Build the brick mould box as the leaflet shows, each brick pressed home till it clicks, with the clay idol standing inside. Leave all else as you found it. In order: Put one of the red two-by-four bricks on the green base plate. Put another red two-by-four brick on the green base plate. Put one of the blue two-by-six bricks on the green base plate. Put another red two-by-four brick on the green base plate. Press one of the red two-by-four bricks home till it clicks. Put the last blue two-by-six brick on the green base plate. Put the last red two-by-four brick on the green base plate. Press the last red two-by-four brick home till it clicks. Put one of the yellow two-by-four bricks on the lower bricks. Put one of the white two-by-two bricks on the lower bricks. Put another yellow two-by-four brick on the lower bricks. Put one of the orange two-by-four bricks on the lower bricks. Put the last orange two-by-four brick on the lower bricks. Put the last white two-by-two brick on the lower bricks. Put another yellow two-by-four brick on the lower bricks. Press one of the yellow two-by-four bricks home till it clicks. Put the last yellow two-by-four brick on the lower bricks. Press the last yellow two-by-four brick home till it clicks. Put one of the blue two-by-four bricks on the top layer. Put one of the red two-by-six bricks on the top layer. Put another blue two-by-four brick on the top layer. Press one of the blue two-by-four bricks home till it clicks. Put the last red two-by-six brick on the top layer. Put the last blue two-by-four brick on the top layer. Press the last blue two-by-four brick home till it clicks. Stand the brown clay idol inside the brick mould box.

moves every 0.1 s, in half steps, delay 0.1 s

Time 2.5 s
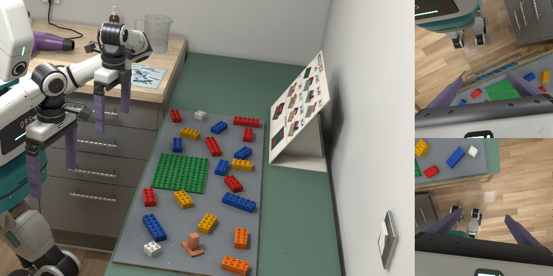C529 R428701544500600500461500408128e373668506 L451704629500600500538500592128e460671695

hold
R500494500 L500494500
R500482500e500482500 L500482500e500482500
R500466500e500464500 L500466500e500466500
R500454500e500456500 L500454500e500456500
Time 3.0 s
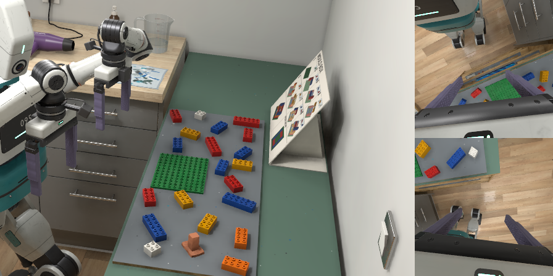C529 R428698544500600500462500408128e373666506 L451701629500600500538500592128e460669695

R500448500e501454503 L500448500e499454497
R500452500e501456503 L500452500e499456497
R500460500e500460500 L500460500e500460500
R500464500e501462498 L500464500e500460500
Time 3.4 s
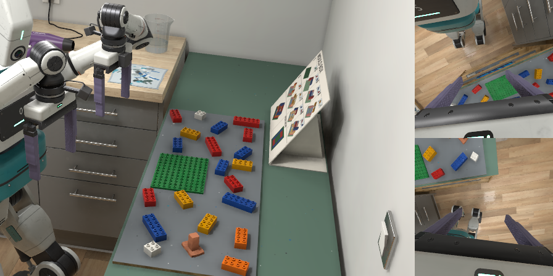C529 R428687544500600500461500408128e374656506 L451690629500600500538500592128e460659694

R500464500e499462497 L500466500e501462503
R500472500e497464496 L500474500e503466504
L500488500
hold
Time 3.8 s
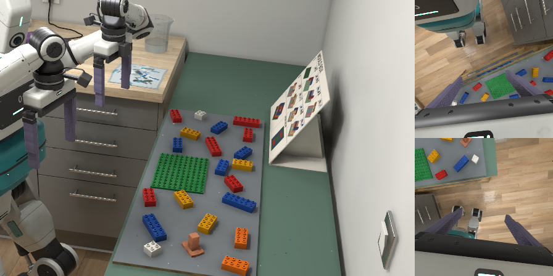C529 R428680544500600500461500408128e373648506 L451683629500600500538500592128e460651695

hold
hold
hold
B500500501
B500500507
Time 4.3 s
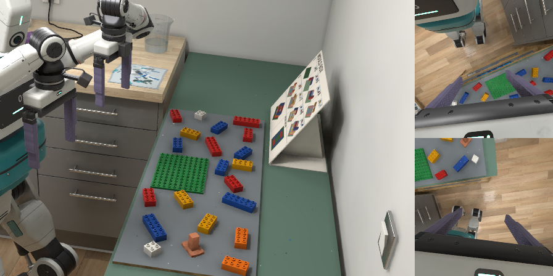C529 R428681544500600500461500408128e373648506 L451683629500600500538500592128e460650695

B500500518
B500500532
R501500503 L501500503 B500500544
B500500554
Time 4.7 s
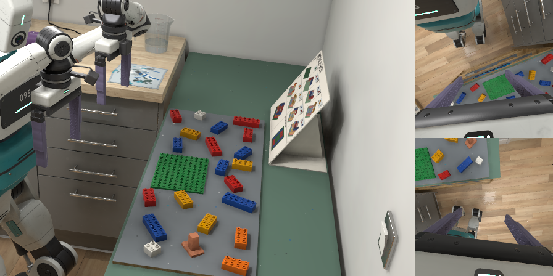C529 R433681548500600500466500406128e380648507 L451683634500600500533500594128e456650700

B500500563
R502498501 B500500569
B500500572
L499500502 B500500573
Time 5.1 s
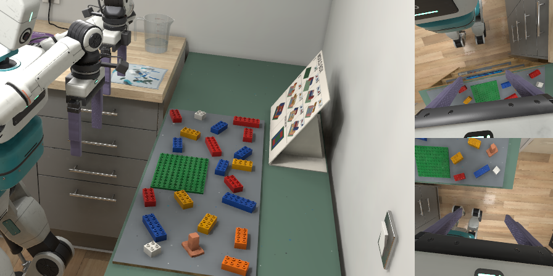C529 R447681563500600500485500401128e403647513 L448683651500600500515500599128e441650718

B500500572
B500500569
B500500562
B500500553
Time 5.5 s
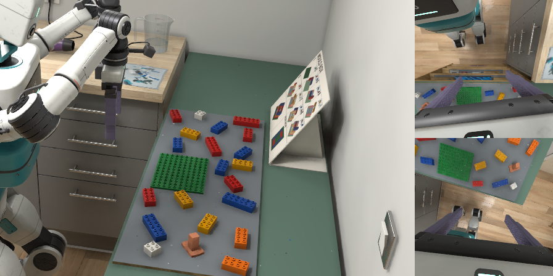C529 R460681587500600500509500400128e432647529 L440683673500600500490500600128e414651737

L501498498 B500500543
B500500532
R499500497 L501500498 B500500519
B502500506
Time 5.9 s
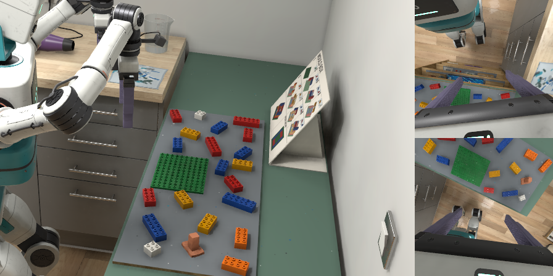C529 R464681599500600500521500402128e440647537 L434683682500600500479500598128e404650741

R499500497 B510500500
B523500499
L504502500 B537500500
B549500501
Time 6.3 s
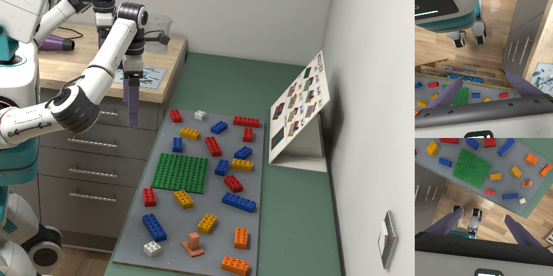C529 R470680601500600500522500402128e450647539 L440683684500600500478500598128e412650744

B556500501
B559500501
B557500500
B552500500
